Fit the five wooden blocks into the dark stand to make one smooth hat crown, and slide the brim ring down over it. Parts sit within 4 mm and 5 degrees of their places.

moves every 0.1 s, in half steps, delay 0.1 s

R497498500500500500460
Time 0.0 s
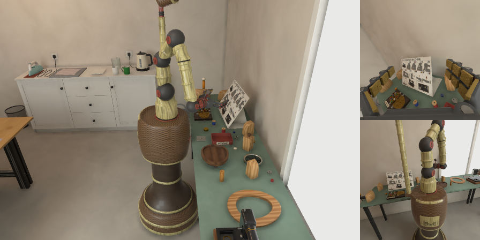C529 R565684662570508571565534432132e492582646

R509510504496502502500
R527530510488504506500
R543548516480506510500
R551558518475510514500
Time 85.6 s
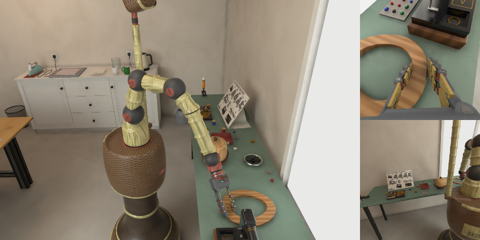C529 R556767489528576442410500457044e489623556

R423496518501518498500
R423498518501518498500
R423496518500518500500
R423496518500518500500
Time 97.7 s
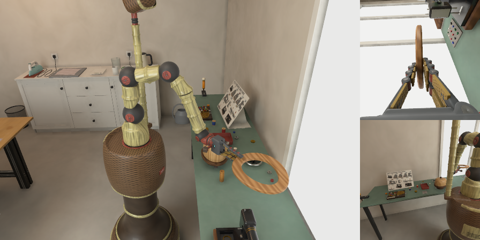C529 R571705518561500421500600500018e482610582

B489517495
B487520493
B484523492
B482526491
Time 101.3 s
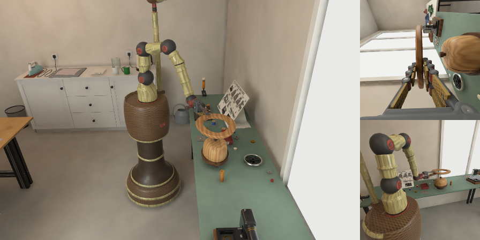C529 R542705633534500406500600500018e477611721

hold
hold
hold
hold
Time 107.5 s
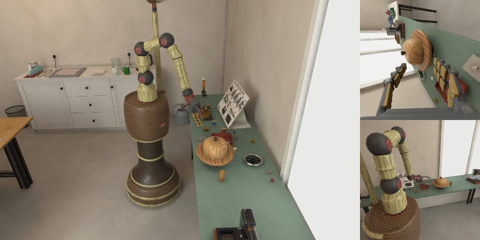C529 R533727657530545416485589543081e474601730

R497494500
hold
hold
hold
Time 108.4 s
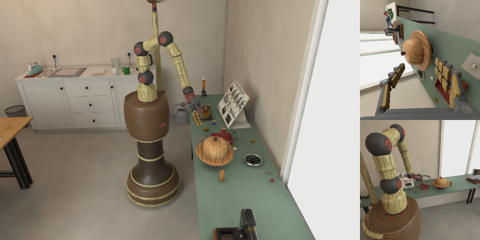C529 R533727657529547417485588545085e472598731

hold
hold
hold
hold
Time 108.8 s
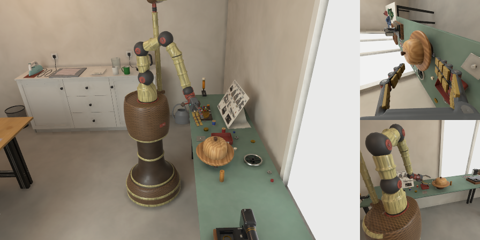C529 R533727657529547417485588545085e472598731

hold
hold
hold
hold
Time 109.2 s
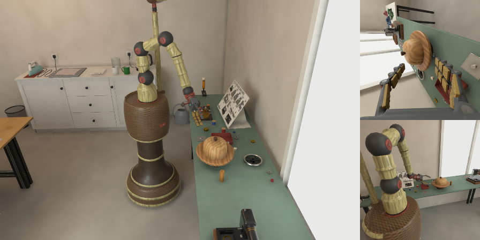C529 R533727657529547417485588545085e472598731

done
